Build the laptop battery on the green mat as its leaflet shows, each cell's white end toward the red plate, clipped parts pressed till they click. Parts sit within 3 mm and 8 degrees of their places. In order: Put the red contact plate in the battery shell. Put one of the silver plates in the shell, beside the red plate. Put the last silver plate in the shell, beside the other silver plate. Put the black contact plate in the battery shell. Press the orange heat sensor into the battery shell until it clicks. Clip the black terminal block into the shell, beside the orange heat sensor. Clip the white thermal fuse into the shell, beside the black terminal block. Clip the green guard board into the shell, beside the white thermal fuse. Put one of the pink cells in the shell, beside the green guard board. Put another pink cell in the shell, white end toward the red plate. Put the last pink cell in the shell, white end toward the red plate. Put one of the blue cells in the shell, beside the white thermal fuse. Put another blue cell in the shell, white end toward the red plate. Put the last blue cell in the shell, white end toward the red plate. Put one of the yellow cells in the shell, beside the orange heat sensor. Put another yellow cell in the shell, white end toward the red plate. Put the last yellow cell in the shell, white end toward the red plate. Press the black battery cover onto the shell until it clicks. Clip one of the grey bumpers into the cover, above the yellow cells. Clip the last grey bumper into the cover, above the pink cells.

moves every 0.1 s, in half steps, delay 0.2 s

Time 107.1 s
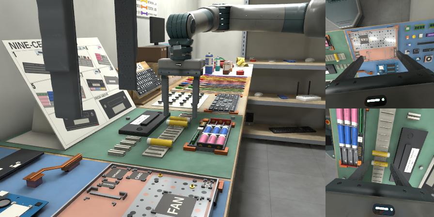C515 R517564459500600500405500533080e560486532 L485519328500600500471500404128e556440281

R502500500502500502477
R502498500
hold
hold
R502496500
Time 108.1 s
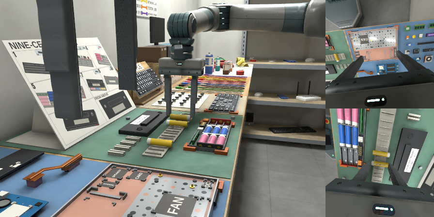C515 R517561459499600500404499528065e561484532 L485519328500600500471500404128e556440281

R556470477500400498500e502478500
R575482469500388498500
R582492465500384498500
R577500467500384498500
R567506472500386498500
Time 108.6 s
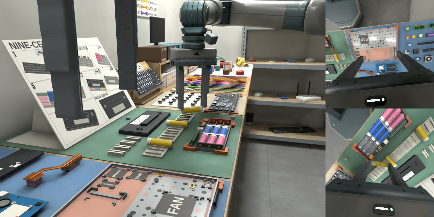C515 R527555454499600500408499461065e561480532 L485519328500600500471500404128e556440281

R550512481500400498500
R533518487498420500500
R519520494498452500500e498512498
R508518499e498512498
R504512500500494500500e498506498
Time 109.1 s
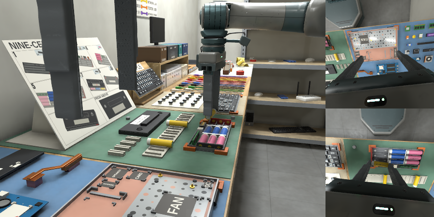C515 R539558449500600499462499407065e560483531 L485519328500600500471500404128e556440281

hold
hold
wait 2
R502504502
R502510502502500500500
R502516502
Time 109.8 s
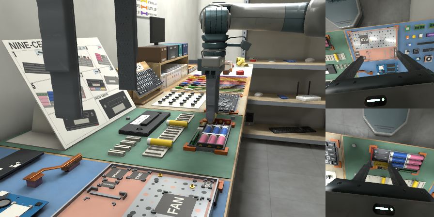C515 R540560449500600499467499406065e560485531 L485519328500600500471500404128e556440281

R502516500
R502512500
R502508500
hold
R502502500
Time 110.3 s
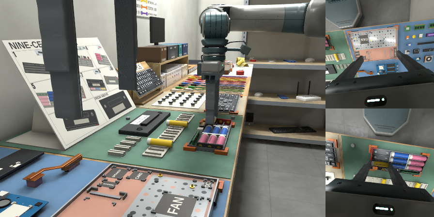C515 R540564449500600500467500406065e559487531 L485519328500600500471500404128e556440281

hold
R502500502500500500514
R502498502500500500507
hold
hold
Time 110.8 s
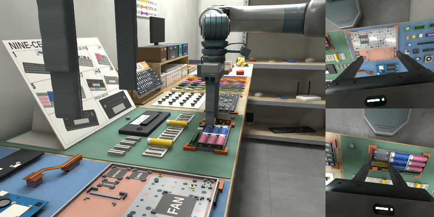C515 R540564449500600500467500406079e559487531 L485519328500600500471500404128e556440281

R502496500
R502486500
R502474500500504502500
R498462502500524502500
R488458503500550500508
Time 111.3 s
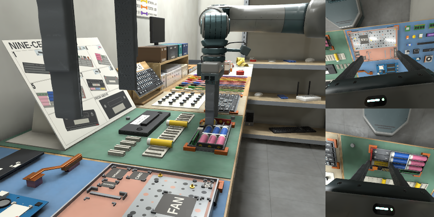C515 R539562449500600500467500406072e559486531 L485519328500600500471500404128e556440281

R464464503500580500500
R440474502500602500500e491482485
R421484503500614500500e486486477
R415494504500618500500e484494474
R419500503500618502500e484500474
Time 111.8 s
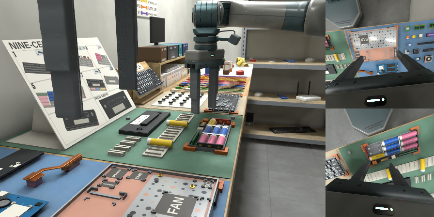C515 R530555449501600501418501443080e558481528 L485519328500600500471500404128e555439281

R431506504500614502500e486502477
R449510503500600502500
R468516503500580502500
R484520501500548502500
R494518501
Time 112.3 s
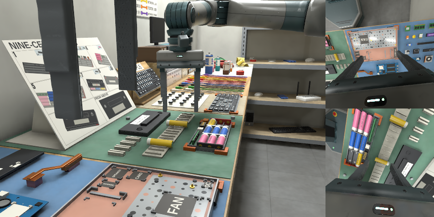C515 R515557449501600500403501524080e555481523 L485519328500600500471500404128e556440281

R500512502
R502506502500500502500
hold
hold
hold
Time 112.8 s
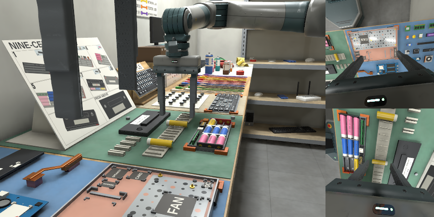C515 R514560450501600500405500533080e555483523 L485519328500600500471500404128e556440281

R502508500
R502518498500500502500
R502522498
R502518500
R502510502
R504506502
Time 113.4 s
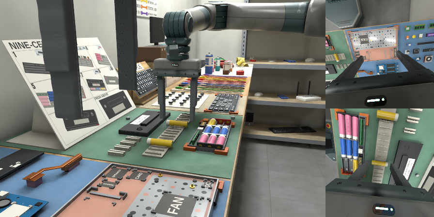C515 R514563449500600500405500533080e555485523 L485519328500600500471500404128e556440281

hold
R504500500500500500477
R502498500
hold
hold
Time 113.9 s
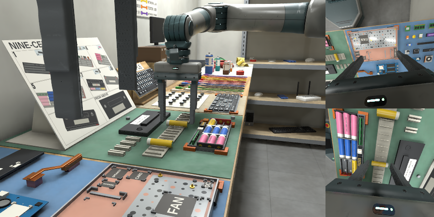C515 R514565449500600500405500533065e555486523 L485519328500600500471500404128e556440281

R502496500
R502486500
R504474500500504500500
R510460501500526500500
R522452500500550500500
R546458498500576500500
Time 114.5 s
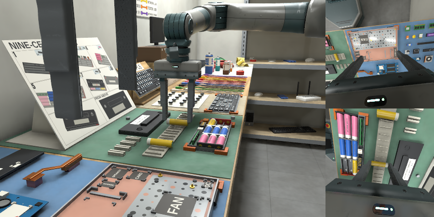C515 R514562449500600500406500534065e555484523 L485519328500600500471500404128e556440281

R571470497500594500500
R589484494500602500500
R595492495500604500500e514478519
R593498495500604500500
R585502494498606498500
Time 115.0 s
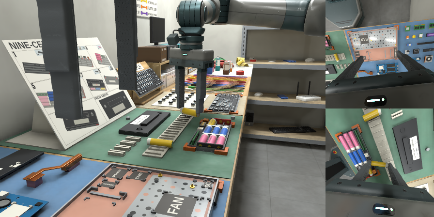C515 R527555448499600500447499585065e558478527 L485519328500600500471500404128e556440281

R573508495498602498500
R556514497500590498500
R538520500500568498500
R520520500500540500500
R508518501500516500500
